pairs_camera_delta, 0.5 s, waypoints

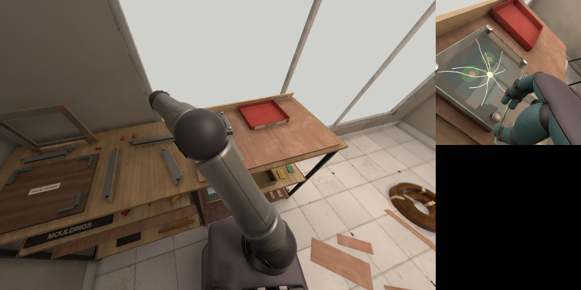R -116 -74 736, 0 64 77, 92 -29 25, 33, tips 15 23 125, 24 71 125, 7 71 125, -10 40 66, -21 39 60. Base. Camera 614, 0 -64 -77

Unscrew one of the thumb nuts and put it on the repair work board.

position x=-1 y=+13 z=+18 rotation rx=+0.4 ry=+0.4 rz=+0.4 grip=-3 thumb thumb_x=+0 thumb_y=+2 thumb_z=+0 index index_x=+0 index_y=-1 index_z=+0 middle middle_x=+0 middle_y=-1 middle_z=+0 ring ring_x=+0 ring_y=+0 ring_z=+0 little little_x=-1 little_y=+0 little_z=+0
